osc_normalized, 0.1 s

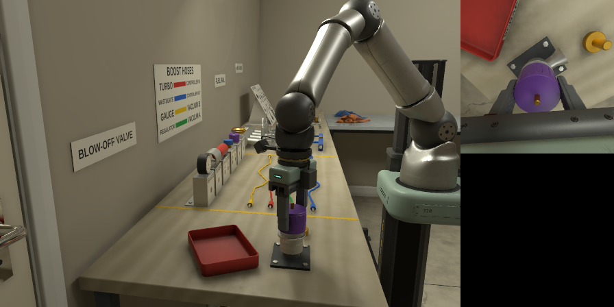R 419 -370 88, 0 0 -100, -87 49 0, 58. Base. Camera 1146 -349 400, -95 -20 -23, -20 98 -1

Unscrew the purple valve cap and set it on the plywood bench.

[-0.003, 0.001, 0.003, -0.002, 0.000, 0.331, 0.16, 0.000, 0.000, 0.000]
